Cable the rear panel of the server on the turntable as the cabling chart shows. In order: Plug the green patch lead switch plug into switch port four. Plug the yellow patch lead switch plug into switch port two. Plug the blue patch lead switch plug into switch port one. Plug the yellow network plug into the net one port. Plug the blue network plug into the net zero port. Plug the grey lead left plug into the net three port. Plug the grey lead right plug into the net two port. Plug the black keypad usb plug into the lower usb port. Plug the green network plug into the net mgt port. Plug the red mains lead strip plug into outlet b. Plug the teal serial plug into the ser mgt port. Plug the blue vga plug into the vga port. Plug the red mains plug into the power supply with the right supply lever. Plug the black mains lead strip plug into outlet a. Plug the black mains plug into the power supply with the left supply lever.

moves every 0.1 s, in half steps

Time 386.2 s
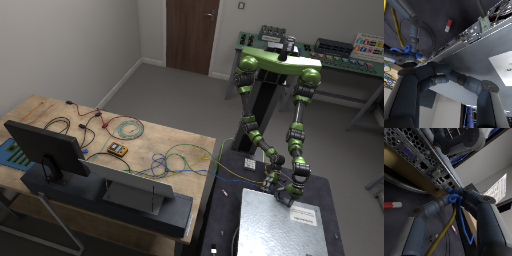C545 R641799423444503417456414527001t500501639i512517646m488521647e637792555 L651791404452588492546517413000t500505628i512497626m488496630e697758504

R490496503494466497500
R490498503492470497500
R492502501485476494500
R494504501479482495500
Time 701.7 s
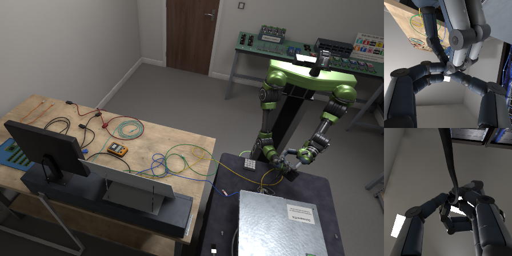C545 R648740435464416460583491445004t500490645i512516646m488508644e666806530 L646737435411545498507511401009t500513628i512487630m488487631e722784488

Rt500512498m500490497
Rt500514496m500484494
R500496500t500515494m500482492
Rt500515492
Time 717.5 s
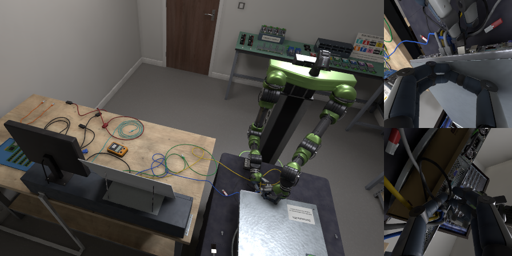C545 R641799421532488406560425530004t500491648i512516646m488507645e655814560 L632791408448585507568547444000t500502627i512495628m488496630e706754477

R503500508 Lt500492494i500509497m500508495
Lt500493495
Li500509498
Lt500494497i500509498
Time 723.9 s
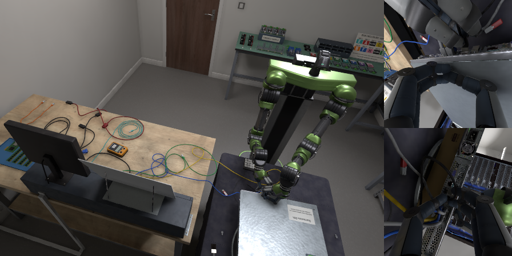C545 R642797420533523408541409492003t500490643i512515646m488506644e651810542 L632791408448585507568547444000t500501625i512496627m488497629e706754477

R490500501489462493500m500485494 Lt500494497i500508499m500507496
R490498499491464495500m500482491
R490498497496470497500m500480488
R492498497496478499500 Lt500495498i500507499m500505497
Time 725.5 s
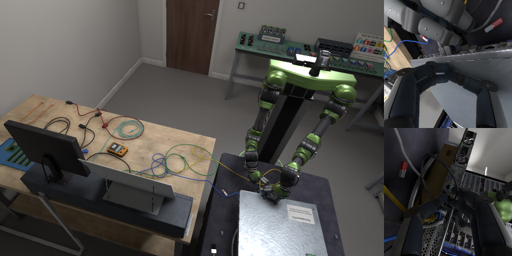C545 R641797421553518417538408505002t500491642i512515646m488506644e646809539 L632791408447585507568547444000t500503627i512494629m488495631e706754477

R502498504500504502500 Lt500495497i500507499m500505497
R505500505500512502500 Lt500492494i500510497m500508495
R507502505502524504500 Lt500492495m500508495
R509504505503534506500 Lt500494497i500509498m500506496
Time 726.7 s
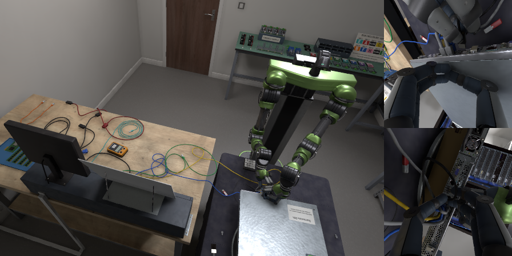C545 R643798421518523405542410486002t500491643i512515646m488505644e653811545 L632791408448585507568547444000t500503627i512495628m488496630e706754477

Lt500499500i500502502m500501499
Lt500495497i500505500m500505497
Lt500492495i500508498m500508495
R502498500500498500500 Lt500493495
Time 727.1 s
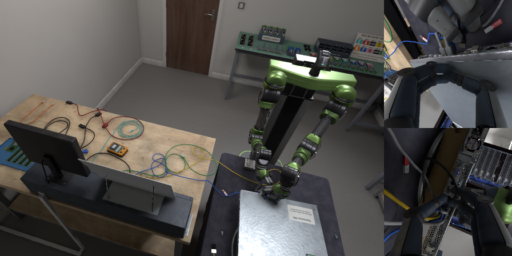C545 R643798421518523404542410486002t500491643i512515646m488505644e653812546 L632791408448585507568547444000t500500625i512496627m488497630e706754477

R502496498500494500500 Li500509498
R501494496498492496500 Lt500495497i500508499
R500494496497490492500
R500494496497492490500
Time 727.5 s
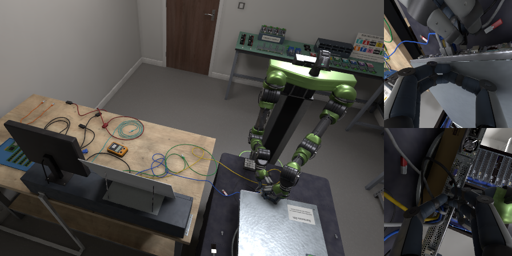C545 R643797420523522405540409489002t500491643i512515646m488505644e653811545 L632791408448585507568547444000t500500625i512496627m488497629e706754477

R500496496 Lt500496497i500507499m500505496
Lt500499499i500504500m500503498
R502498498 Lt500502501i500501502m500499500
R504498498 Lt500504503i500500503m500498501
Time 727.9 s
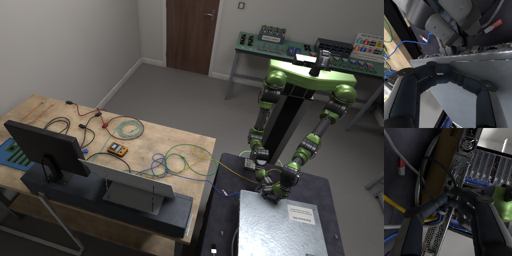C545 R643797420525521405538408490002t500491643i512515646m488505644e652811545 L632791408448585507568547444000t500502626i512496627m488496630e706754477

R504496498 Lt500503502i500500503
R504496500 Li500500503
R504496500 Lt500500501i500502502m500501499
Lt500496497i500505500m500505497
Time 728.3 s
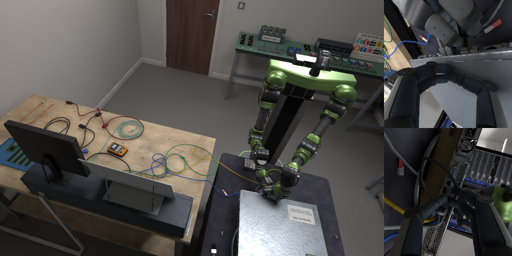C545 R643797420525521405538408490002t500491643i512515646m488505644e652811544 L632791408448585507568547444000t500502626i512496627m488496630e706754477

Lt500492495i500508499m500508495
Li500508498
hold
Li500508499
hold
Lt500494497i500508499
hold
Lt500497498i500505500m500504497
Lt500501501i500502502m500501499
Lt500505503i500499503m500498501
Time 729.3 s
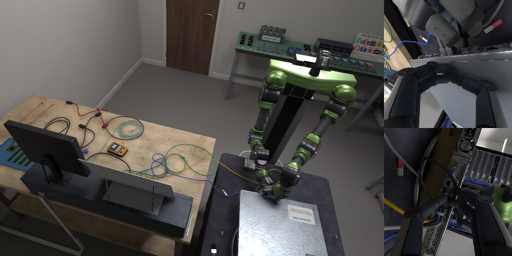C545 R643796420525521405538408490002t500491643i512515646m488505644e652811544 L632791408448585507568547444000t500501626i512496627m488497630e706754477

Lt500504502
R500500500500498498500
R498500500497492492500 Lt500501501i500501503
R496500500497486490500 Lt500497498i500504500m500504497
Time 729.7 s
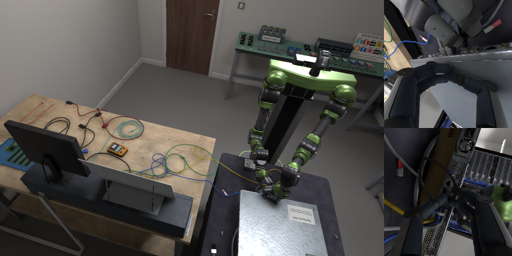C545 R643796420527520406536407491002t500490643i512515646m488505644e652811544 L632791408448585507568547444000t500503626i512496627m488496630e706754477

R492500503495480491500 Lt500493495i500507498m500507495
R492500503495476493500 Lt500492495i500508498m500507495
R490500501496474497500
R492500501496474499500 Lt500494497i500508499m500507496
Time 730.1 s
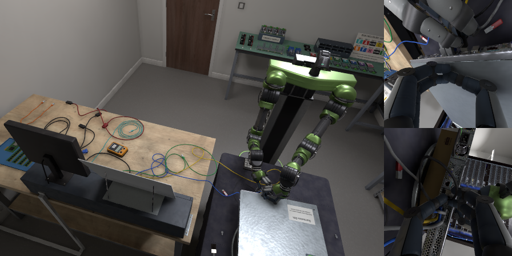C545 R642796420538517409534406497002t500491643i512515646m488505644e650811543 L632791408448585507568547444000t500500625i512496627m488497629e706754477

R492500501498478500500
R492500501498482500500
Li500508499m500506497
R496500499 Lt500496498i500507499m500505497
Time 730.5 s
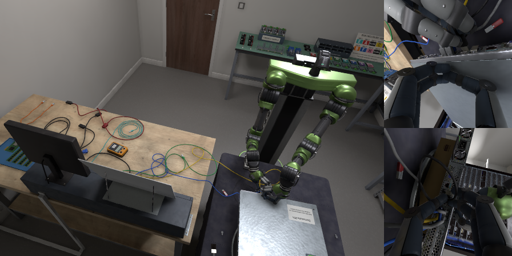C545 R641796420547515413533406502002t500491643i512515646m488505644e648810542 L632791408448585507568547444000t500500625i512496628m488498630e706754477

hold
Lt500497498i500507499m500504497
Lt500497498i500506499
Lt500498499i500505500m500503498
Lt500501501i500503501m500500499
Lt500504502i500501502m500498500
hold
Li500501502
R498500498500498502500
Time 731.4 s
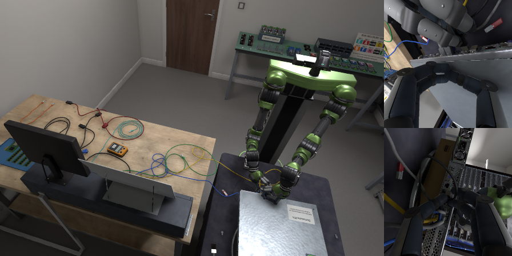C545 R641796420548515414533406502002t500491643i512515646m488505644e647810541 L632791408447585507568547444000t500503627i512495628m488495630e706754477

R494502499501492510500
R492502499502488516500
R490502497502486520500 Lt500499500i500503501m500503499
R490500497502488518500 Lt500494497i500507499m500506497
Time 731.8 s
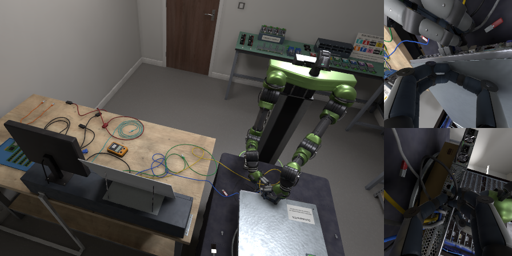C545 R641797420551519416539408503002t500491643i512515646m488505644e647809540 L632791408447585507568547444000t500503627i512494628m488495630e706754477

R491500495502492514500 Lt500492494i500510497m500508495
R491498495
Lt500494497
R494496497
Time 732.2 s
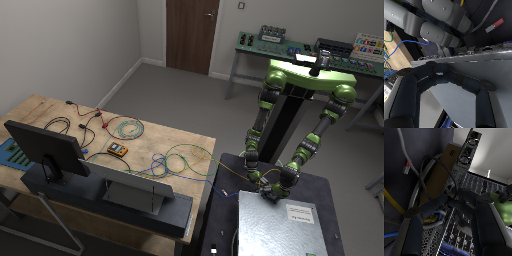C545 R640797420553523418543410503002t500491643i512515646m488505644e646809538 L632791408447585507568547444000t500500626i512495628m488497629e706754477

Lt500495497
Lt500498499i500507499m500504498
Lt500501500i500504500m500501499
Lt500504502i500502501m500499500
Lt500504502i500502501m500498500
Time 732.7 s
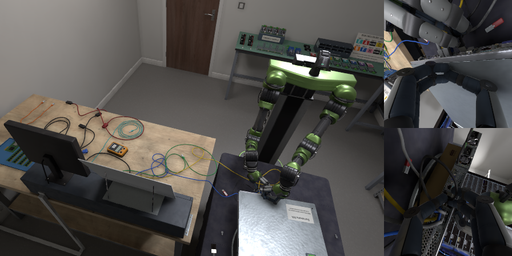C545 R639797420553523418543410503002t500491643i512515646m488505644e646808538 L632791408447585507568547444000t500502627i512493629m488496630e706754477

Lt500503501m500499500
R500498498498502502500
R506498499498510502500
R514500502494520501500 Lt500498499i500506499m500502498
R523502503490530501500 Lt500494496i500509497m500506496
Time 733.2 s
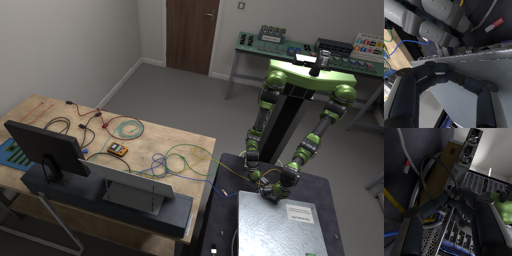C545 R640797420549522416544410502002t500491643i512515646m488505644e647809539 L632791408447585507568547444000t500503627i512493629m488495630e706754477

R525504507484532502500 Lt500491494i500511496m500508495
R523508507476530505500
R517512506469524508500 Lt500493496m500507496
R513514504463520511500 Lt500494497i500509498m500507496
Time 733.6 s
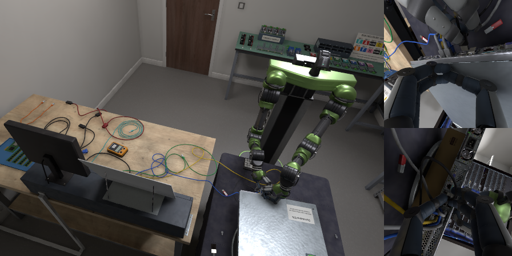C545 R643798421534513407546411504002t500490643i512515646m488505644e652812549 L632791408448585507568547444000t500500625i512496627m488497629e706754477

R509514505459516511500
R506514503457510511500
R502514504455506512500 Lt500497498i500507499m500505497
R500516502455502514500 Lt500500501i500504501m500501499
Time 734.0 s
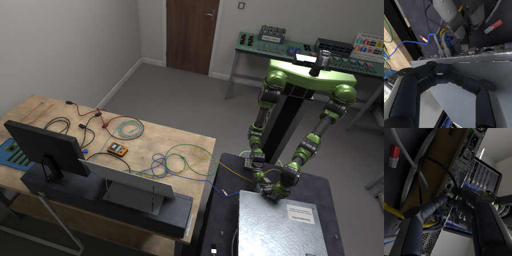C545 R643800421528494404552417520002t500490643i512515646m488505644e655814559 L632791408448585507568547444000t500500625i512496627m488497629e706754477

R496516502455500514500 Lt500504503i500501503m500499501
R492516501458498517500 Lt500503502m500499501
R486514498462496519500
R484514498468496520500 Lt500499499i500503501m500502498
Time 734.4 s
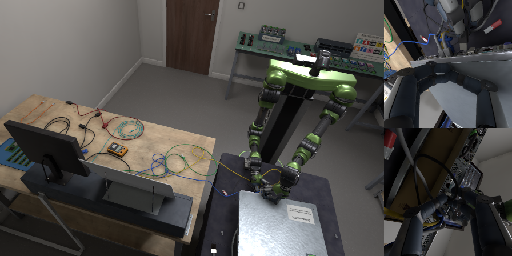C545 R643801421530475408558429539002t500491643i512515646m488505644e656814562 L632791408448585507568547444000t500503627i512495628m488496631e706754477

R484512498476498517500 Lt500495496i500507499m500505496
Lt500492494i500509497m500508494
Lt500493495m500507495
Lt500493496m500507496
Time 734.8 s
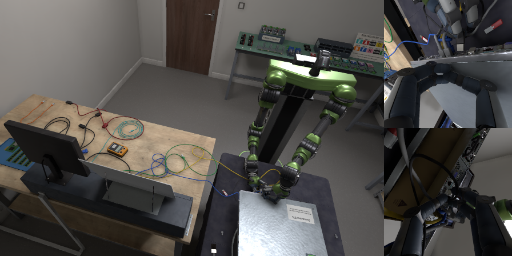C545 R641802421533467411563438547002t500491643i512515646m488505644e656814562 L632791408448585507568547444000t500500625i512495627m488497629e706754477

Lt500494497i500509498
hold
hold
R500504496498500498500 Lt500496498i500508499m500505497
R499506494496500497500 Lt500500501i500504501m500502499
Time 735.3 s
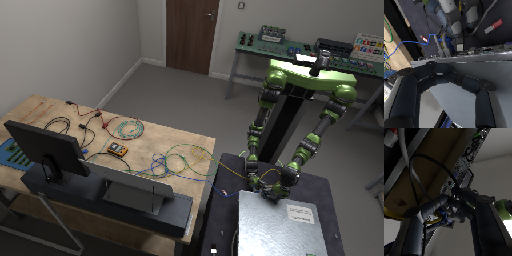C545 R641803421533467412563438547002t500491643i512515646m488505644e656814562 L632791408448585507568547444000t500500626i512495628m488497629e706754477

R499506492 Lt500504503i500501503m500499501
R501504492m500494497 Lt500504502m500498501
R501502492500500500500m500491494 Li500501502
R501502494m500486492
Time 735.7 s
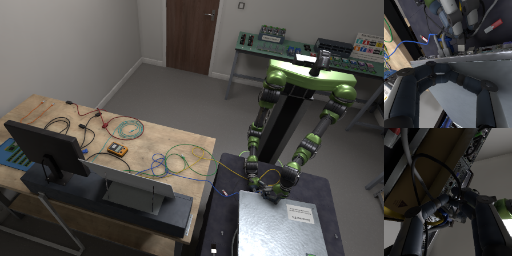C545 R641803420533465412563438548001t500493642i512515646m488508644e655814561 L632791408448585507568547444000t500503627i512494628m488495631e706754477

R503504496m500480489 Lt500499500i500503501m500501499
Rm500480488 Lt500495497i500506499m500505497
Lt500492494i500509497m500508495
Lt500493495
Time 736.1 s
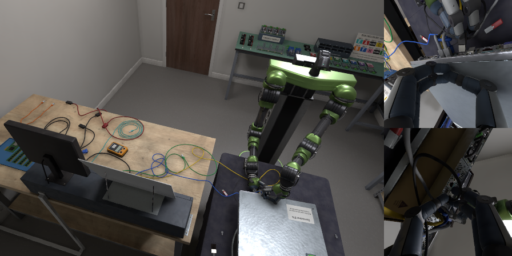C545 R641803420533465412563439548001t500493642i512515646m488507644e655814561 L632791408448585507568547444000t500500625i512495628m488497629e706754477

hold
Lt500494497i500509498m500507496
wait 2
Lt500496498i500508499m500505497
Lt500500499i500505501m500502499
Lt500503502i500502502m500499500
Lt500504502i500501502m500498500
hold
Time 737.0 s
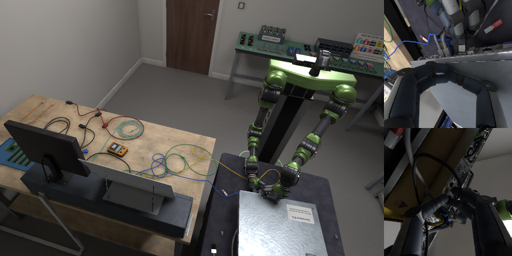C545 R641804420533465412563439548001t500492642i512515646m488507643e655814561 L632791408448585507568547444000t500503627i512494628m488495630e706754477

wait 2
R502500498 Lt500499500i500503501m500502499
Lt500495497i500506499m500505497
R501500496 Lt500492494i500509497m500508495
Lt500493495i500510497m500508495
hold
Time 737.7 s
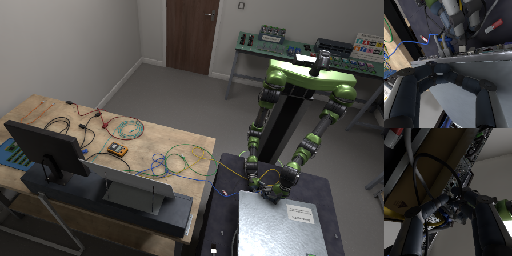C545 R641804419533465412563439548001t500492642i512515646m488507643e655814560 L632791408448585507568547444000t500500625i512495627m488497629e706754477

R502500498 Lt500494497
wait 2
Lt500496497i500508499m500506497
Lt500499500i500505501m500502499
Lt500503502i500502502m500499500
Lt500504502i500500502m500498500
Lm500499500
R502500498500498500500 Li500501502
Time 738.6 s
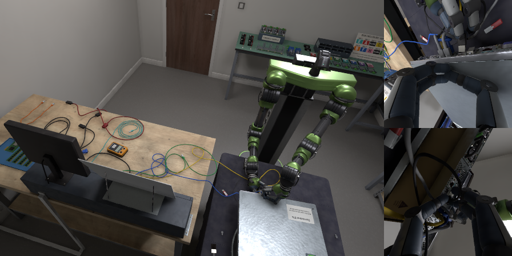C545 R641803419533465412563439548001t500492642i512515646m488507643e655814560 L632791408448585507568547444000t500503627i512494628m488495630e706754477

R502502498500494498500
R500502498500492498500 Lt500498499i500504500m500503498
R498502496502486498500 Lt500494496i500508498m500506496
R496502497502484500500 Lt500492494i500509497m500508495
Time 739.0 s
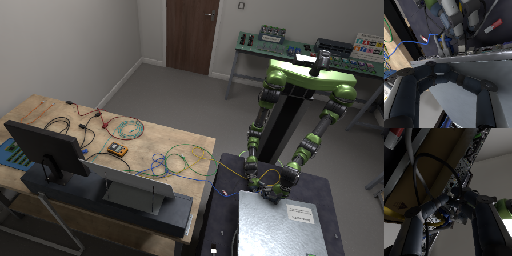C545 R641804419535465413561438550001t500492642i512515646m488507643e655814560 L632791408448585507568547444000t500502626i512495628m488496630e706754477

R496502497502480500500 Lt500493496
R496500497502480500500 Li500509498
R496498499500480498500 Li500509498m500507496
R498498498500484498500
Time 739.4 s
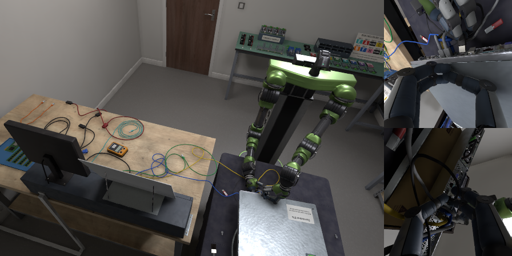C545 R640804419543466417556438555001t500492642i512515646m488507643e654814557 L632791408448585507568547444000t500500625i512495628m488497629e706754477

R498498498500488498500
Lt500498499i500506500m500503498
Lt500502502i500503502m500501500
Lt500504503i500501503m500498501
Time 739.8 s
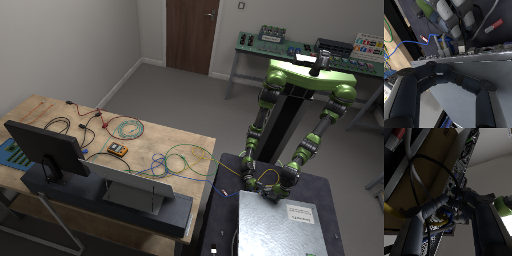C545 R639804419547466419553437557001t500492642i512515646m488507643e653813556 L632791408448585507568547444000t500501626i512495628m488497630e706754477

Li500501502
hold
Lt500502501
hold
R502500498502498498500
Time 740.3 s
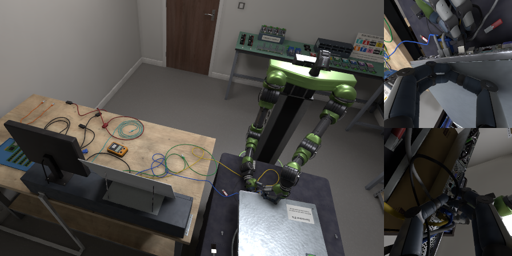C545 R639804419547465419553437557001t500492642i512515646m488507643e653813556 L632791408448585507568547444000t500503627i512494628m488495631e706754477

R502500498505498495500 Lt500501500i500503501m500501499
R502498500511498493500 Lt500496497i500506499m500505497
R504494500517500492500 Lt500492494i500509497m500508495
R504492500521500491500 Lt500492495i500509497
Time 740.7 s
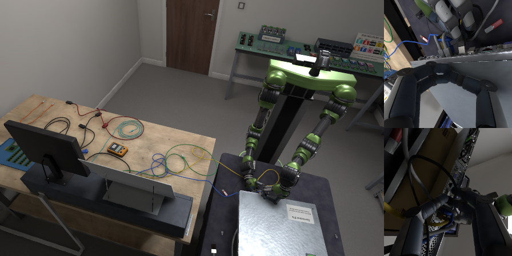C545 R639803419546469417550432554002t500492642i512515646m488507643e653813556 L632791408448585507568547444000t500501625i512495628m488497629e706754477

R502492500523500489500 Lt500493496i500510497
R502492500517500492500 Lt500494497i500509498m500507496
R500494500511500495500
Lt500495497m500506496
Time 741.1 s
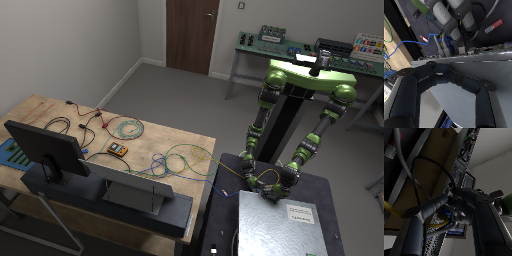C545 R640803420545474414548426547002t500491642i512515646m488506643e653814556 L632791408448585507568547444000t500500625i512495628m488497629e706754477

Lt500499499i500505500m500503498
R502498498 Lt500502502i500503502m500500499
Lt500504503i500501503m500498501
Lt500503502i500501502
hold
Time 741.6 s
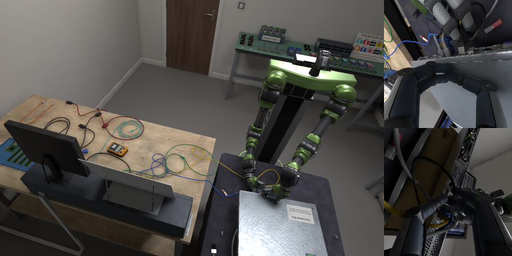C545 R640803419545475414548425547002t500491642i512515646m488506643e653814556 L632791408448585507568547444000t500503627i512495628m488496631e706754477

hold
R502496498506498497500
R502492498511498495500
R502490498518498496500
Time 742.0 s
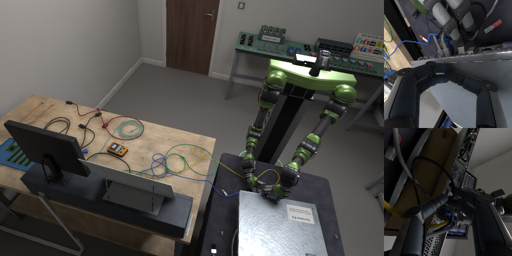C545 R640803419545476414546424545002t500491642i512515646m488506643e653813556 L632791408448585507568547444000t500503627i512495628m488496631e706754477

R500486498520500502500
R500486498520500502500
R500486496520500498500
hold
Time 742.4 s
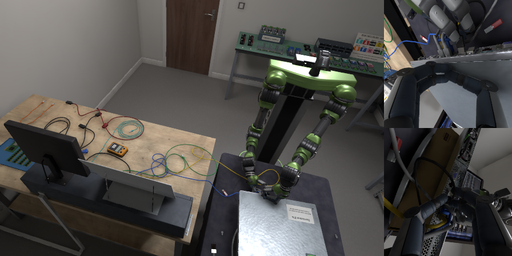C545 R640802419545485412546419537002t500491642i512515646m488506643e652813554 L632791408448585507568547444000t500503627i512495628m488496631e706754477

R499490494
R499494494504500500500
hold
hold
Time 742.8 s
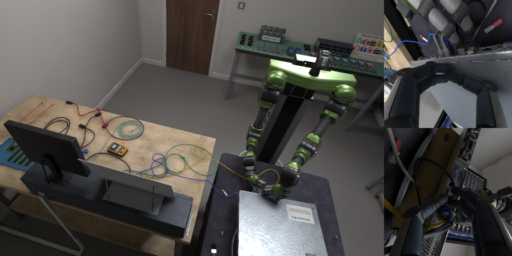C545 R639801419545488411545417534002t500491642i512515646m488506643e652813554 L632791408448585507568547444000t500503627i512494628m488496631e706754477

R501494496
hold
hold
R500494496
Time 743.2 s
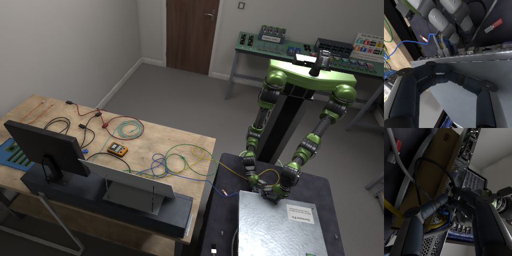C545 R639801419545488411545417534002t500491642i512515646m488506643e652813553 L632791408448585507568547444000t500503627i512494628m488496631e706754477

R497492494
R497490492
R497492488
R498492486
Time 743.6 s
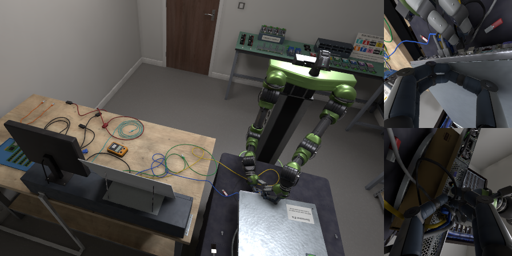C545 R639801419545488411545417534002t500492642i512515646m488506643e652813553 L632791408448585507568547444000t500503627i512494628m488496631e706754477

R498492484
R498492482
R498494482 L506514503
R498494482
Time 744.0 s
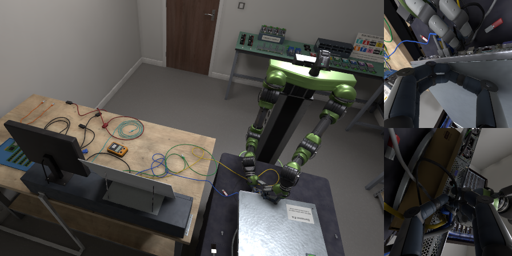C545 R639801418545488411545417534001t500492641i512515646m488507642e651813552 L632791408447585507568547443000t500503627i512494628m488496631e706754477

R500494484
R500494486
L506514503i500503501
hold
hold
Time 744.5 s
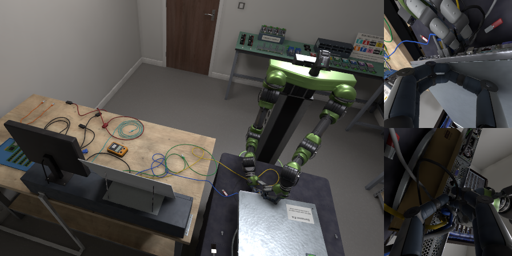C545 R639801417544488411545417534001t500493641i512515646m488507643e651813551 L632791408447585507568547444000t500503627i512494629m488496631e706754477

R501494492
R501494496 L504514503
R502494498
R504494500
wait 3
R502496498t500496500i500510500m500508501
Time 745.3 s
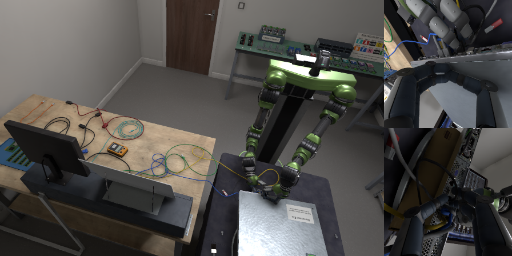C545 R639801417544488411545417534001t500492642i512515646m488507643e651813552 L632791408448585507568547444000t500503627i512494629m488496631e706754477

Rt500493500i500515500m500514502
Rt500491500i500515500m500514501
Rt500491501i500509500m500510501
Rt500494501m500499500
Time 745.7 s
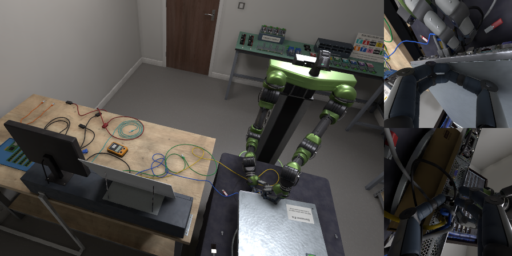C545 R639800417544488411545417534022t500485641i512530647m488520644e651813551 L632791408447585507568547444000t500503627i512494629m488496631e706754477

Rt500499502m500494501 L504514501
Rt500500503m500493502
Rt500499503
hold
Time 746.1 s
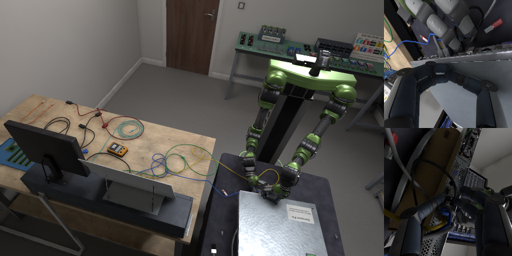C545 R639800417544488411545417534021t500485643i512531647m488515646e651813551 L632791408448585507568547444000t500503627i512494628m488496631e706754477

Rt500498502
Lt500499500i500505501m500502499
R502498500 Lt500495497i500508499m500505497
Lt500492495i500511497m500508495
Lt500493495i500510497
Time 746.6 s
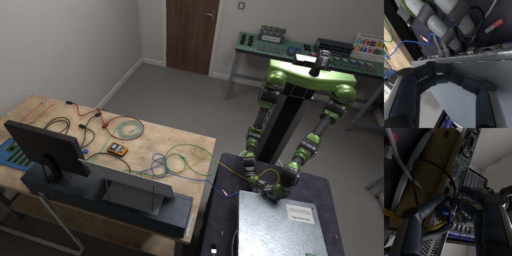C545 R639800417544488411545417534021t500484645i512531647m488513646e651813551 L632791408448585507568547444000t500500626i512495628m488497630e706754477

Lt500495497i500509498m500506496
Lt500496498i500507499m500505497
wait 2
Lt500498499i500506499m500503497
Lt500501501i500504501m500500499
Lt500504502i500501502m500498500
hold
Li500502502
R500498502
